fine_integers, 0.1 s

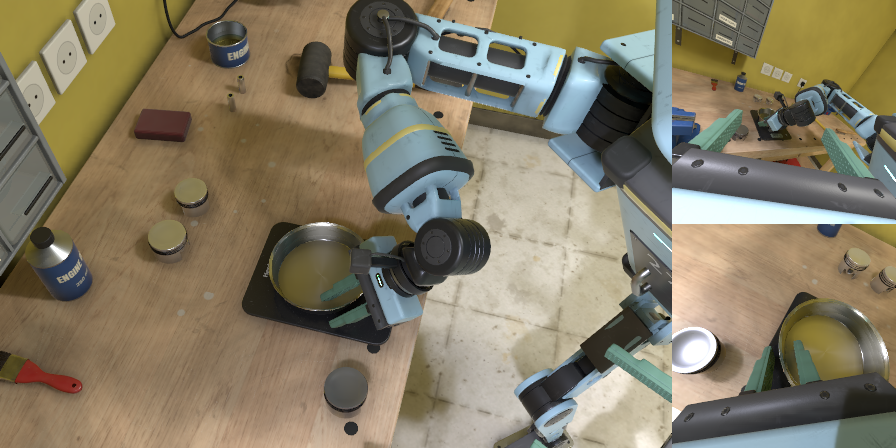R 492 -267 929, 59 -33 -73, -14 -94 31, 28. L 392 36 1133, 27 -96 -7, -94 -28 21, 110. Camera 704 127 1741, -28 -52 -81, -88 48 -1
49248,-26664,92878,26398,-496,9097,2800,39166,3571,113339,15369,-9265,12196,11000

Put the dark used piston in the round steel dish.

48987,-26399,93986,26407,-489,9100,3000,39160,3570,113352,15368,-9268,12199,11000
